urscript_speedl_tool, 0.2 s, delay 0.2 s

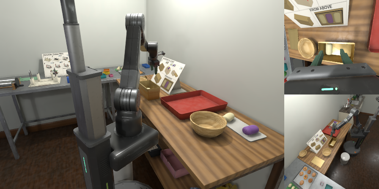R 96 385 1418, 7 93 36, 45 29 -85, 56. Base. Camera 615, -1 39 92, 100 1 0

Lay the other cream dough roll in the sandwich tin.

speedl(in_tool([0.126, 0.137, -0.147, 0.20, 0.60, -0.15]), a=5)
rq_move(125)
set_base([0.000, 0.000, 0.00])
